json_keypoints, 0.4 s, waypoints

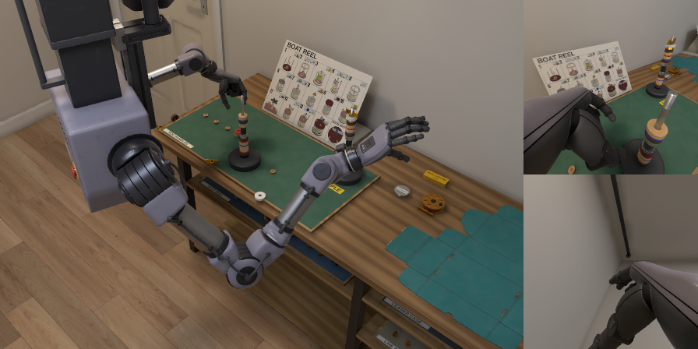R 684 -318 495, 92 -36 -18, 16 -9 98, 96, tips 15 -12 123, 26 105 124, 5 106 125, -16 106 122, -40 102 103. L 515 409 222, 0 -49 -87, -99 -12 7, 28, tips 15 -16 124, 23 -76 126, 5 -43 74, -11 -40 66, -27 -37 59. Base. Camera -134 -1170 1369, 32 68 -66, 90 -44 -1
{"right": {"points": [574.6, -274.8, 517.2, 675.0, -312.6, 438.1, 694.0, -322.7, 552.0], "thumb": [15.0, -12.1, 123.1], "index": [25.9, 105.5, 124.4], "middle": [5.0, 106.4, 125.3], "ring": [-16.1, 106.2, 121.7], "little": [-39.7, 102.0, 103.2]}, "left": {"points": [515.8, 468.5, 326.5, 491.6, 406.6, 223.7, 539.4, 412.2, 220.4], "thumb": [15.0, -16.4, 124.4], "index": [23.1, -76.3, 125.9], "middle": [5.0, -43.1, 73.9], "ring": [-11.3, -39.6, 65.8], "little": [-27.0, -37.4, 59.2]}, "base": [0.0, 0.0, 0.000]}

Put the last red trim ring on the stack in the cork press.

{"right": {"points": [574.5, -275.0, 517.3, 674.9, -312.9, 438.1, 693.9, -323.0, 552.1], "index": [25.9, 105.4, 124.4], "ring": [-16.1, 106.2, 121.8]}, "left": {"points": [537.3, 564.1, 204.0, 514.6, 501.3, 101.5, 562.3, 506.5, 98.9], "thumb": [15.1, -16.1, 124.4], "index": [22.7, -76.4, 125.8], "middle": [5.0, -43.1, 74.1], "ring": [-11.5, -39.6, 65.9], "little": [-27.2, -37.3, 59.3]}, "base": [0.0, -0.2, 0.000]}
